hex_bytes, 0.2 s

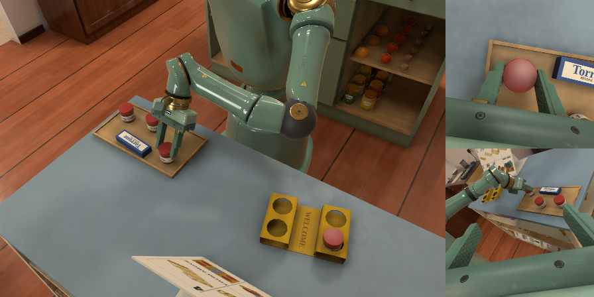R -291 474 1118, 21 34 -92, -93 36 -8, 110. L -177 738 679, -29 89 -36, -79 -1 61, 41. Base. Camera 1568, -3 74 67, 100 4 0

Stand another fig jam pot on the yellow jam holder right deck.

8008008008008008000008AB7DE6AF800800800BA1800800800
